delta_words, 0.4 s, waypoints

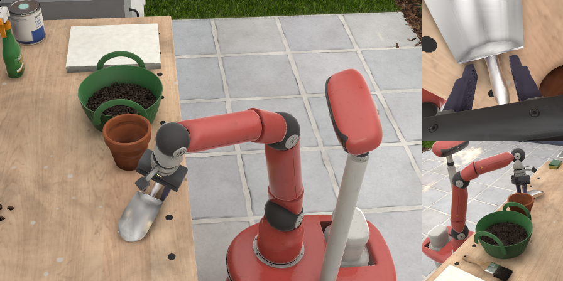R -120 1117 1039, -23 95 19, -90 -29 33, 42. Camera 2030, 1 67 74, 100 -2 0

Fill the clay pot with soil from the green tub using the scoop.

R right 6 up 18 away 8 tipnear 21 ccw 5 tipleft 3
